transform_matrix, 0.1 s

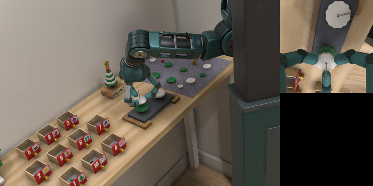R 144 343 919, 0 0 -100, -90 -43 0, 34, tips 0 -26 136, 22 12 136, -22 12 136. Base. Camera -827 353 1592, 83 -1 -55, -13 -98 -17
matrix: 0.426 -0.905 0.004 0.144 -0.905 -0.426 -0.001 0.343 0.002 -0.003 -1.000 0.919; gripper: 0.034; thumb: 0.000 -0.026 0.136; index: 0.022 0.012 0.136; middle: -0.022 0.012 0.136
base: 0.000 0.000 0.000

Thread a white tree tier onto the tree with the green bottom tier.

matrix: 0.427 -0.904 0.004 0.144 -0.904 -0.427 0.002 0.343 0.000 -0.005 -1.000 0.901; gripper: 0.019; thumb: 0.000 -0.024 0.135; index: 0.018 0.011 0.135; middle: -0.020 0.009 0.134
